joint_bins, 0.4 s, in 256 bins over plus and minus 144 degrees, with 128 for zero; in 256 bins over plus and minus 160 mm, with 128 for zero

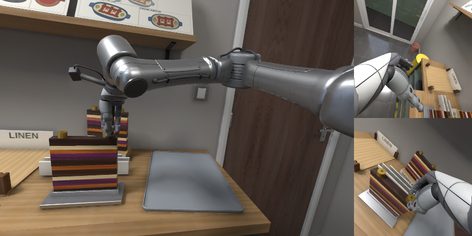R joints 92 52 -82 115 62 -90 107, 672 -126 219, 0 2 -100, 92 -39 -1, 15, tips 16 35 134, 25 68 135, 6 65 134, -11 63 131. L joints 93 82 -59 125 -108 88 -23, 574 228 371, 64 -49 -59, -36 -87 33, 104, tips 9 10 133, 25 -112 135, 7 -113 135, -11 -113 131. Torso joints 716. Base. Camera 195 90 386, 66 -72 -21, -72 -69 9

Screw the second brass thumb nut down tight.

128 128 128 129 128 128 127 44 128 123 129 128 131 128 128 129 128 128 130 128 128 128 128 128 128 128 128 255 128 128 128 128 128 128 128 128 128 128 128 128 128 128 128 128
